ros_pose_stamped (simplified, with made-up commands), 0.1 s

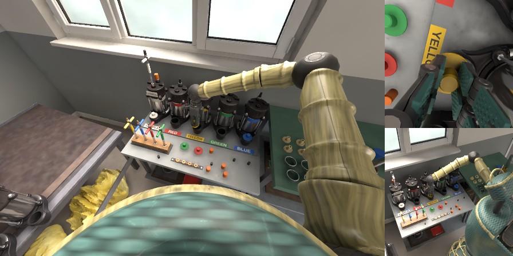R 754 2 140, -1 0 -100, 96 -26 -1, 20. Base. Camera 128 2 823, 64 2 -77, 3 -100 0
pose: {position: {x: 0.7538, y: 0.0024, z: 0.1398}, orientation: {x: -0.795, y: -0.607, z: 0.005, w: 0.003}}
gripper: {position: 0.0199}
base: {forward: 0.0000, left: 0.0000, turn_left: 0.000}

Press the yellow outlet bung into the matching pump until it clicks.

pose: {position: {x: 0.7597, y: -0.0006, z: 0.1372}, orientation: {x: -0.795, y: -0.607, z: 0.002, w: 0.001}}
gripper: {position: 0.0120}
